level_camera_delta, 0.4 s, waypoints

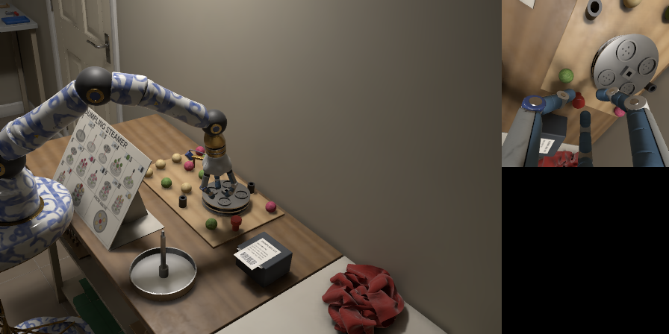R -19 868 1218, 11 99 9, 76 -14 64, 37, tips 0 -26 147, 23 13 146, -23 13 147. Base. Camera 1861, 5 53 84, 100 -9 0

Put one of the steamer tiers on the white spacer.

R516541603489500512501i500500500m500500500
